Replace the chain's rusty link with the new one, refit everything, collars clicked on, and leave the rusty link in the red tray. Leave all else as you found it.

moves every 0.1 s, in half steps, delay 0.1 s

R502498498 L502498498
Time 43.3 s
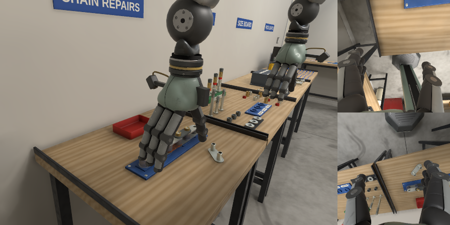C521 R598537422500600500427500432126t500425645i523574647m500574647r477574647e668445435 L511553348499600499573501568126t500576645i523426647m500426647r477426647e509455278

B503500501
B509499504
B518497507
B528496511
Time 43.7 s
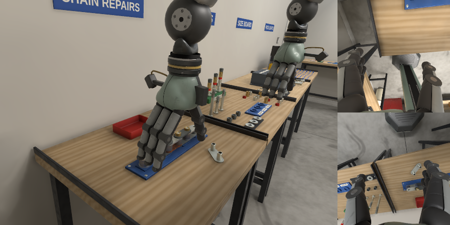C521 R595537424500600500427500431126t500425645i523574647m500574647r477574647e664445439 L508552349499600500572501569126t500576645i523426647m500426647r477426647e507455280

B536495514
B542494516
B547494518
B551494520
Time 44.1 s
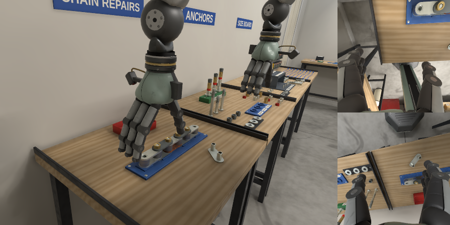C521 R578538437500600500431500428126t500425645i523574647m500574647r477574647e647445454 L496553358499600499569501573126t500576645i523426647m500426647r477426647e498455288

B553493521
B553493521
B550494520
B546494518
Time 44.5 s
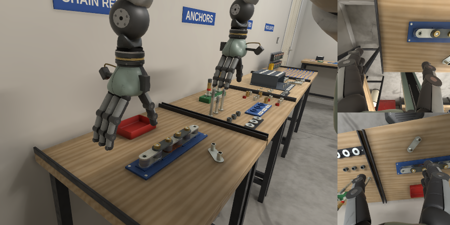C521 R556538451501600500435500424126t500425645i523574647m500574647r477574647e624444473 L479553367500600499564501577126t500576645i523426647m500426647r477426647e486455297

B542494516
B536495514
B529496511
B520497508
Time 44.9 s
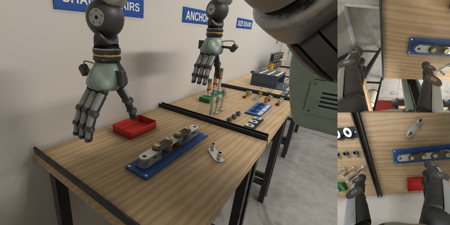C521 R541538460501600500439500421126t500425645i523574647m500574647r477574647e608444485 L467553373500600499561501579126t500576645i523426647m500426647r477426647e477455303

B510499504
hold
hold
hold
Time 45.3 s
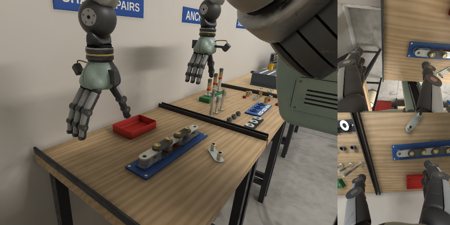C521 R539537461500600500439500420126t500425645i523574647m500574647r477574647e605444487 L466552373499600499560501580126t500576645i523426647m500426647r477426647e476455304

L500500502
hold
hold
hold
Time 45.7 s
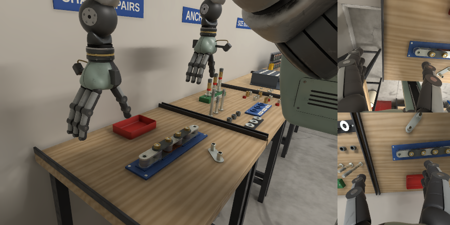C521 R538538462500600500439500420126t500425645i523574647m500574647r477574647e605445487 L465553374500600499560501580126t500576645i523426647m500426647r477426647e475455305

hold
hold
hold
Ri500502499r500502499
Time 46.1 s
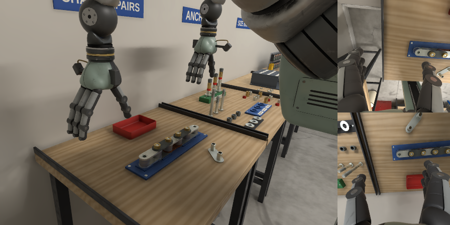C521 R539537461500600500439500420126t500425645i523574647m500574647r477574647e605444487 L465553373499600499560501580126t500576645i523426647m500426647r477426647e475455305

Ri500510496r500510496
Ri500517491r500517491
Ri500515492r500515492
Ri500516490r500516490
